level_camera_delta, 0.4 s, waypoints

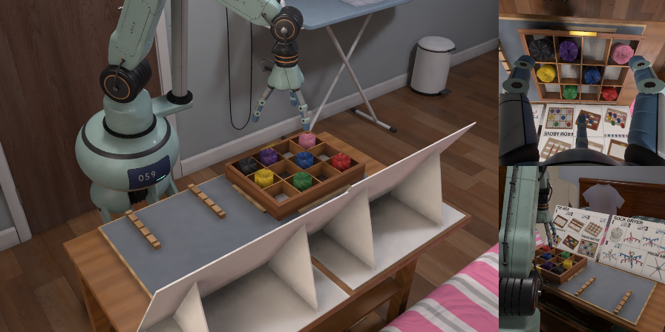R 90 670 1228, 1 100 -1, 99 -1 16, 142, tips 0 -82 147, 71 41 146, -71 41 147. Base. Camera 869, -1 56 83, 100 1 0

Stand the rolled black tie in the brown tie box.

done
